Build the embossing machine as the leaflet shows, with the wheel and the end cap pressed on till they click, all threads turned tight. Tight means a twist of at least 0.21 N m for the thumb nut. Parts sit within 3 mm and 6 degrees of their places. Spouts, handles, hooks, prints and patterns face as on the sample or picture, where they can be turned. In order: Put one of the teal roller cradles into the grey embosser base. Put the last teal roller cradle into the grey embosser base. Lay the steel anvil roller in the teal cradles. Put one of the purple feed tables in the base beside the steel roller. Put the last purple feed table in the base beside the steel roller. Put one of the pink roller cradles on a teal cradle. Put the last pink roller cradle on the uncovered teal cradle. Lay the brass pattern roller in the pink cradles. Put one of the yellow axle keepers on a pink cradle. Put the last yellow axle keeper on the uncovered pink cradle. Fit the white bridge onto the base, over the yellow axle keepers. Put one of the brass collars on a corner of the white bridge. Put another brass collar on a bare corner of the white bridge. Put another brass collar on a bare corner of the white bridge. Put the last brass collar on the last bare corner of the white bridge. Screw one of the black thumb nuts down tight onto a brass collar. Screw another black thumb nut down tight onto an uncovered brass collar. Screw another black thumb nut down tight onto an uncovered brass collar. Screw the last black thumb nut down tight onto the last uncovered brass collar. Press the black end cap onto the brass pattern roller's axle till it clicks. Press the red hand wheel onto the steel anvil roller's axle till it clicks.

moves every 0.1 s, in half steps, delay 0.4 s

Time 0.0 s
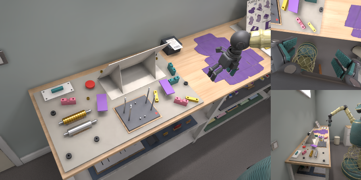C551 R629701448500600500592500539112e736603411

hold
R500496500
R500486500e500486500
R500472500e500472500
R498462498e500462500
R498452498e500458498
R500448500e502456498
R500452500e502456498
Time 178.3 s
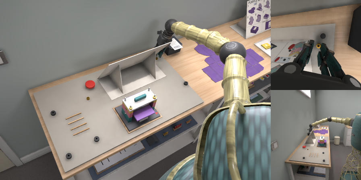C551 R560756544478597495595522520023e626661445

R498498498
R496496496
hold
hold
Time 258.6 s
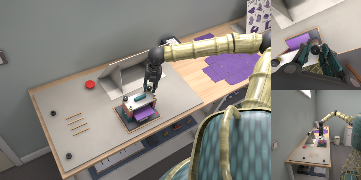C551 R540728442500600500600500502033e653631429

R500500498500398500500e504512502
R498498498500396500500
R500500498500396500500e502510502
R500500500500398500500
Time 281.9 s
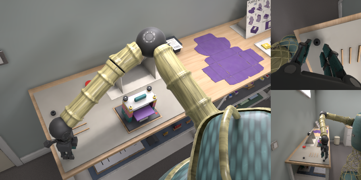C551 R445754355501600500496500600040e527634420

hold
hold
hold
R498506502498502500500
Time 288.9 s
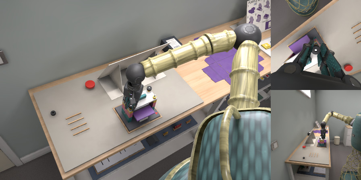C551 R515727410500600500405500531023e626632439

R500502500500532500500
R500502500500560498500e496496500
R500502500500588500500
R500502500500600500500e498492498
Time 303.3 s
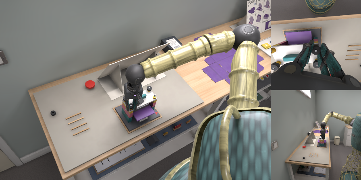C551 R515728411500600500400500490023e626634440

R500500498500602500500e494490497
R498500498500602500500
R498500498500604500500e496490498
R498500498500604500500
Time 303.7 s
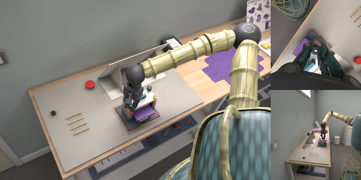C551 R515728411500600500423500563023e626632439

R498500500500602500500e498492498
R498500500500602500500
R498500500500604500500e494490497
R498500500500604500500
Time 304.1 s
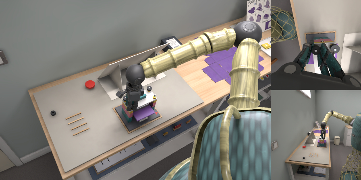C551 R515728411500600500490500599023e625629439

R498500500500604500500e496488496
R498500500500602500500
R498500500500602500500e494486497
R498500500500604500500e498490498
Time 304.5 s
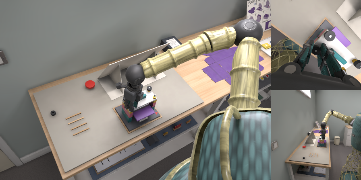C551 R515728411500600500563500578023e624627438

R500500500500604500500
R500500500500602500500e496486494
R500500500500592500500
R500500500500576500500e496490496
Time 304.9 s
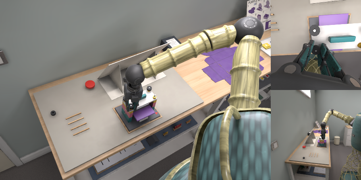C551 R515728410500600500599500511023e622623437

R500498500500546500500
hold
hold
hold
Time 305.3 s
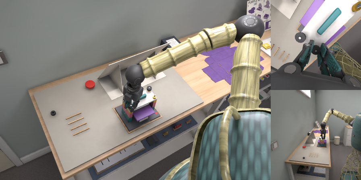C551 R515729410500600500580500440023e621620436

R500498500500486500511
R500498500500468500500
R500498500500438500500e508514505
R500500498500412500500
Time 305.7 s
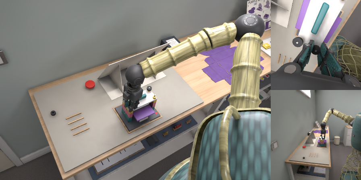C551 R515729410500600500566500425023e621619435

R500502498500400500500e504516506
R498500498500398500500e504516506
R498500500500398500500e506518505
R500500500500396500500
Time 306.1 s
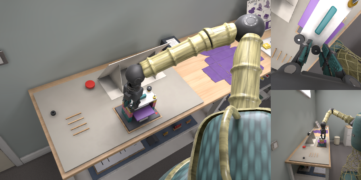C551 R515728411500600500583500444034e622621436

R500500498500396500500e506516505
R500498498500398500500
R500500500500398500500e504514504
R500500500500396500500
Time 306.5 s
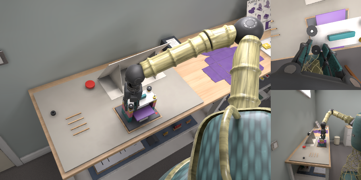C551 R515728411500600500598500518034e623624437

R500500498500396500500e504514504
R498498498500398500500
R498500498500398500500e502514504
R500500500500398500500
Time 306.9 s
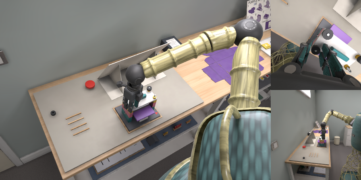C551 R515728411500600500557500582034e624627438

R500500500500396500500e504514504
R500500500500396500500
R500500498500398500500e504512504
R498498498500398500500
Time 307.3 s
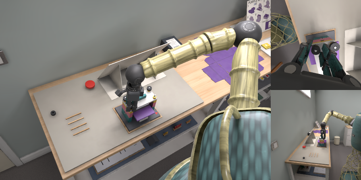C551 R515728410500600500483500598034e625630439

R500500498500396500500e506510503
R500500500500396500500
R500500500500398500500e506512503
R500500498500398500500
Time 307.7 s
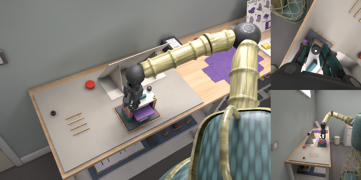C551 R515728411500600500418500558034e626632439

R500500498500398500500e502508502
R498498498500398500500
R500500498500396500500e502510502
R500500500500398500500
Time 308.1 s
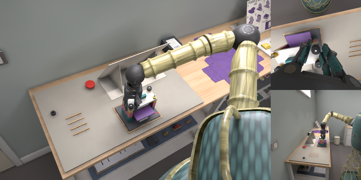C551 R515728411500600500401500483034e626634440

R500500500498408500500e502512502
R498498500500424500500
R500500500500454500500
R500500498
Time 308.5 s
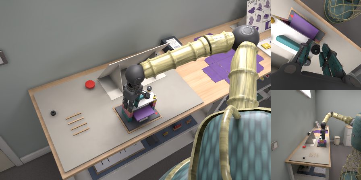C551 R515728410500600500442500418034e626636440

hold
hold
R500500500500518500480
R500500500500538500500e500502500
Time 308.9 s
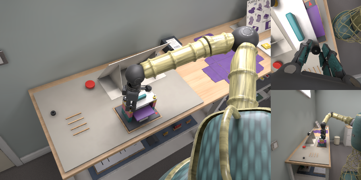C551 R515728411500600500494500400034e627637440

R500498498500566500500
R500498498500590500500e500494498
R500498498500602500500
R500498498500604500500e500494498
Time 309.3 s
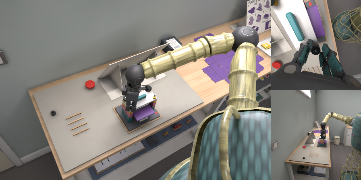C551 R515729411500600500489500401034e627637440

R500498498500602500500
R500498498500602500500e498492498
R500498498500604500500
R500498498500604500500e498492498
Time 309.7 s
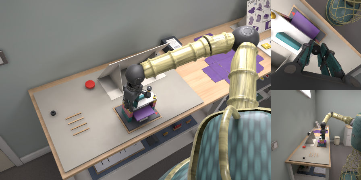C551 R515729411500600499434500425024e626635440

R500498498500604500500
R500498500500604500500e496492496
R500498500500604498500e496494498
R500498500500602498500
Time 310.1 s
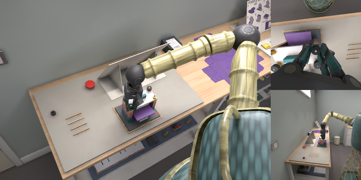C551 R515729411500600499400500494024e626634440

R500498498500602500500e494490497
R500498498500604500500
R500498500500604500500e496490496
R500498500500604500500
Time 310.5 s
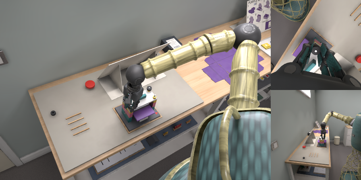C551 R515729411500600500425500567024e626632439

R500498500500604500500e494490497
R500498500500604500500e498494498
R500498500500602500500
R500498500500602500500e492486495
